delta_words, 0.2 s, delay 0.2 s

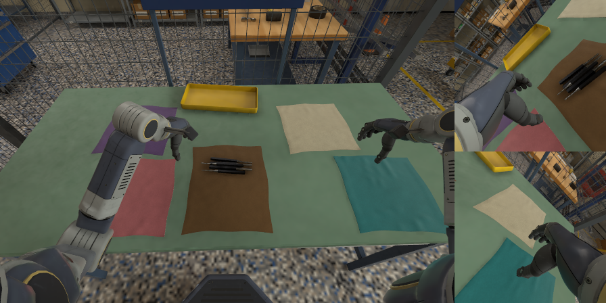R 447 494 400, -1 100 0, -12 0 99, 79, tips 15 -1 125, 21 90 126, 4 95 126, -13 95 122, -28 96 106. L -141 494 404, 0 100 0, -24 0 -97, 74, tips 15 -3 124, 21 -91 125, 4 -93 125, -12 -95 122, -28 -96 106. Base. Head 0 52. Camera 1453, 0 79 61, 100 0 0

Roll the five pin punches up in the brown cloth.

R left 66 down 5 away 11 ccw 2 close 33t500517500i500483500m500481500r500480500l500484503 L right 11 down 10 away 15 tipaway 1 close 35t500482500i500519500m500519500r500519500l500516503 B500500500
